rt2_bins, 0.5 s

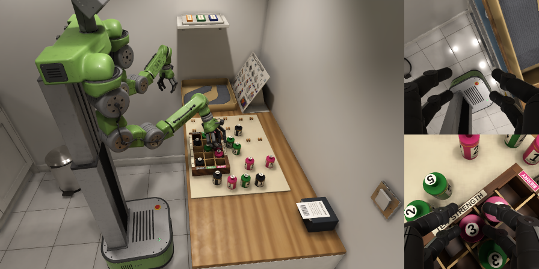R 542 -31 93, 37 -33 -87, -67 -75 0, 33, tips 18 -25 146, 18 23 146, -18 24 146, -18 -24 146. L 309 524 137, 0 -1 -100, 85 -52 0, 54, tips 18 35 147, 18 -35 146, -18 -35 146, -18 35 147. Base. Camera 277 -1020 992, 13 76 -63, 99 -17 0

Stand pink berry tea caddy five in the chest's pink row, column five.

0 137 123 143 127 127 132 145 128 127 128 128 130 128 128 130 128 128 127 128 128 128 128 128 128 128 146 128 128 128 128 128 128 128 128 128 128 128 128 128 128 128
